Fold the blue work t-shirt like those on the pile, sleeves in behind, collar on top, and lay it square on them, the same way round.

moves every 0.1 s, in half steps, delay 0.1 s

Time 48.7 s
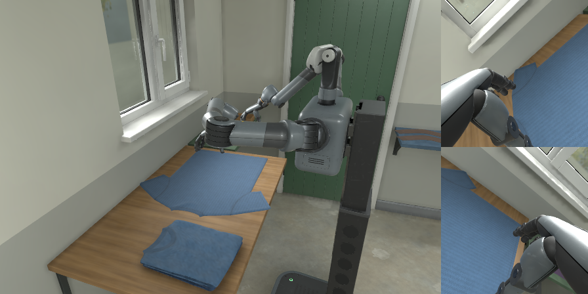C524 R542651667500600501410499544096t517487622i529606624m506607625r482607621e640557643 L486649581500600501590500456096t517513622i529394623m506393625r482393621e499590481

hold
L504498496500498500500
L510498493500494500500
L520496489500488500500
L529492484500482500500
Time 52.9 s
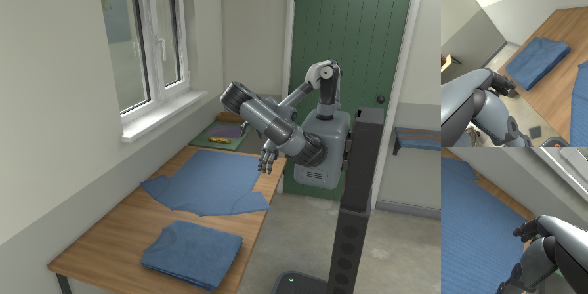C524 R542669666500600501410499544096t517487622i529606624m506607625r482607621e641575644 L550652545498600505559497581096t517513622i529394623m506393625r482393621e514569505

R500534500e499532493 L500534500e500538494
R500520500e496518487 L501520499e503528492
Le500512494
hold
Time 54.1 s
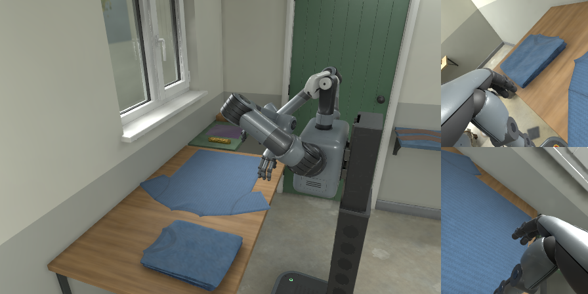C524 R542677667500600501410499544085t517496624i528597625m506598625r483598621e641582643 L550661545499600505562497578085t517504624i528403625m506403625r483403621e514578505

R515524519500498500500t500511500i499488500m500488500r501488500 L495536518499530501500t500489500i499512500m500512500r501512500
R518528522500498500500t500511500i499488500m500488500r501488500 L494540520500534500500t500489500i499512500m500512500r501512500
R518528522500496500500t500502500i500499500m500499500r501494500 L494542520500534500500t500489500i500505500m500505500r500505500
R518526522t500512499i500495499m500497499r500495500 L494542520499534501500t500497500i500505500m500505500r500505500
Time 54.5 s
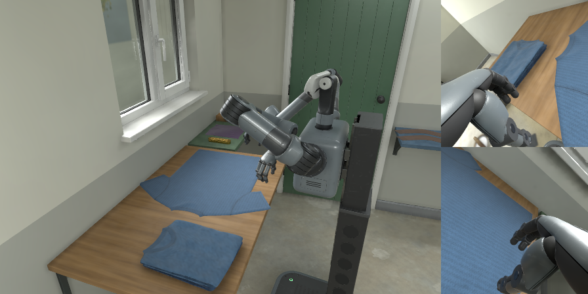C524 R546682672500600501409500543058t517509624i527582625m506583625r484583621e642586645 L549669549499600505578498563058t517492624i527418625m506417625r484417621e513581511

R519528521500498500500t500502500i500497500m500496500r500497500 L492542521499534501500t500498500m500503500
R518528522500498500500t500503500m500495500 L492542521499534501500i500501500m500501500
R518528522500498500500t500504500i500497500m500499500 L494542520500534500500t500489498i500506499m500503499e503510524
R518528522500498500500t501517497i499491499m500497499 L494542520500534500500t500497500i500501500m500501500
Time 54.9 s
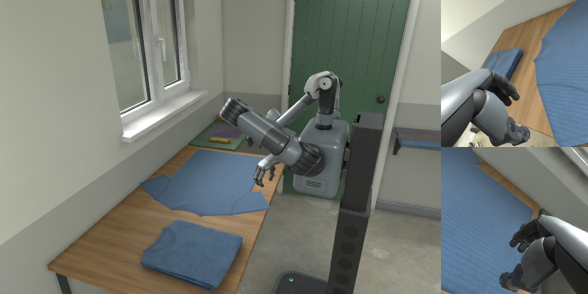C524 R549688676500600501409500541047t517514624i526578625m506579624r485578621e644590648 L547678554500600503591499540049t517487624i526422625m506421625r485422621e513585518

R518526522500498500500t500501500i500499500m500499500 L494540520499534501500t500492499i500505499m500504499
R519528523500496500500i500502500 L492540521499532501500t500503500i500497500m500500501
R518528522 L492542521500534500500t500503500m500499500
R518528522500498500500 L495542521500534500500
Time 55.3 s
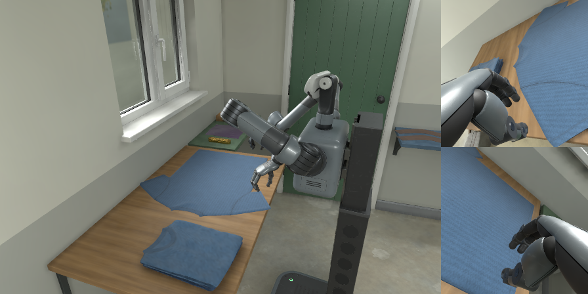C524 R553694682500600500408499538040t517520623i526575624m506577624r485578621e645594650 L545688558500600502599500516039t517480623i526426624m506424624r485422621e513588523

R518526522 L494542520499534501500
R519526523500498500500 L492540521499534501500
R518528522500496500500 L494540520500532500500
R518526522 L495538518500530500500
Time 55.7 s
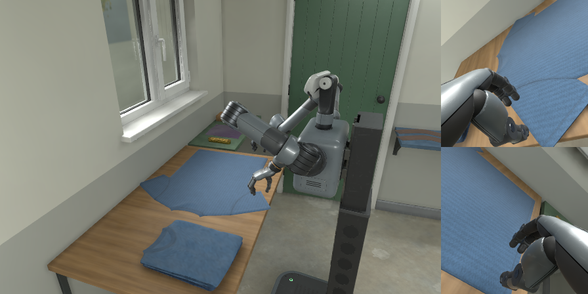C524 R557700686500600500407499537045t517516624i526577624m506578624r485578621e646598652 L544697563500600501599500489045t517484623i526422624m506422624r485422621e513591527

R513520518500498500500 L494534517500528500500
R511516515 L495526513500522500500
R508512509 L497518508500514500500
R504506504 L498510504500508500500
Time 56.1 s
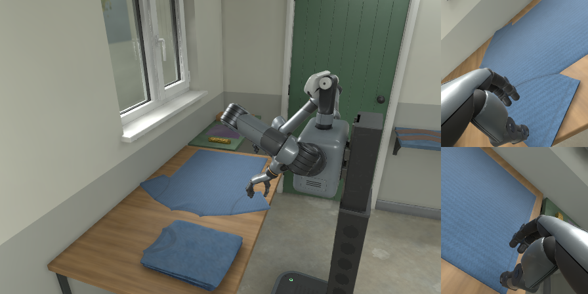C524 R561705691500600500406500535045t517516624i526577624m506578624r485578621e646601653 L543705567500600500595500469045t517484623i526422624m506422624r485422621e513594529

L500504503
hold
R500500500
hold
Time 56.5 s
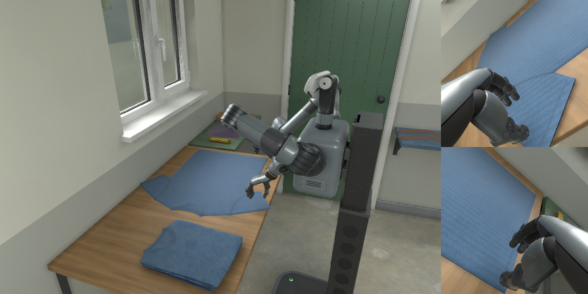C524 R561706691500600500406500535045t517516624i526577624m506578624r485578621e647602654 L543706568500600500594500466045t517484623i526422624m506422624r485422621e513595530

L499502499
R500504500 L499504499
R500508500 L500508500
R499512501 L500512500
R497518500 L499518499
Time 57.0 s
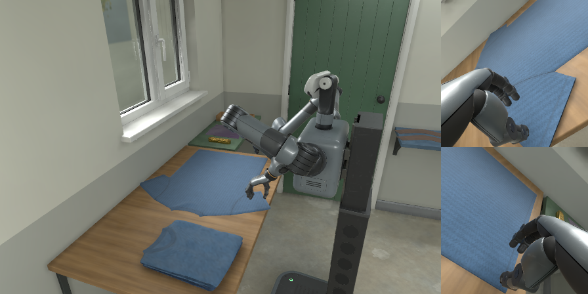C524 R561707691500600500406500535045t517516624i526577624m506578624r485578621e647603654 L542707568500600500594500466045t517484623i526422624m506422624r485422621e513595530

R497522500 L499524499
R497524500 L500524500500502500500
R499524501499498499500e514542506 L499524499
R500524500 L499524499
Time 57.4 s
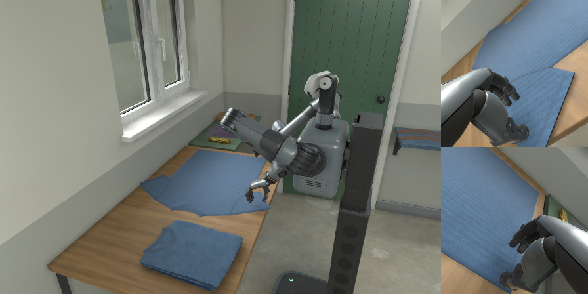C524 R560712691500600500406500535045t517516624i526577624m506578624r485578621e649610655 L542712568500600500594500465045t517484623i526422624m506422624r485422621e513599532

R500522500 L499520499
R497514500 L499516501
R499510499 L499512501
R499506499 L499506499
